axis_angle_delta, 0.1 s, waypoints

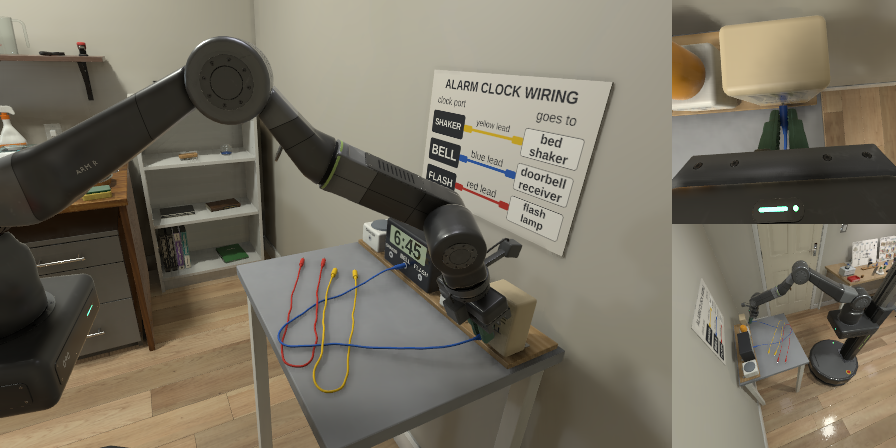R 837 -173 51, 45 9 -89, 17 -99 -1, 10. Base. Camera 427 -626 489, 26 88 -40, 96 -28 2

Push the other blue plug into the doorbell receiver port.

position: 0.9 0.2 0.0; rotation: -0.01 -0.99 -0.14 1.1; gripper: 0.0
base: 0.0 0.0 0.0
